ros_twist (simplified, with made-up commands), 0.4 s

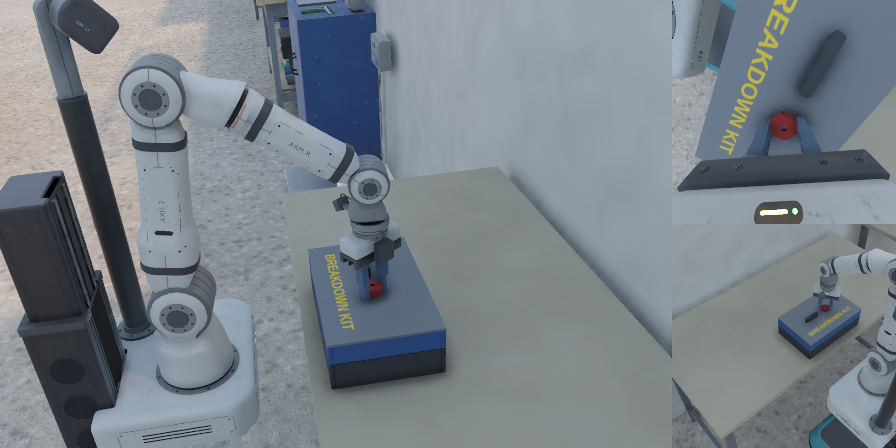R 415 -32 120, 0 0 -100, 84 53 0, 35. Base. Camera 255 -990 813, 9 86 -49, 99 -14 -7

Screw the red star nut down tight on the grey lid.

twist: {linear: {x: -0.001, y: -0.001, z: -0.001}, angular: {x: -0.01, y: -0.01, z: -1.92}}
gripper: {position: 0.022}
cmd_vel: {linear: {x: 0.000, y: 0.000}, angular: {z: 0.000}}
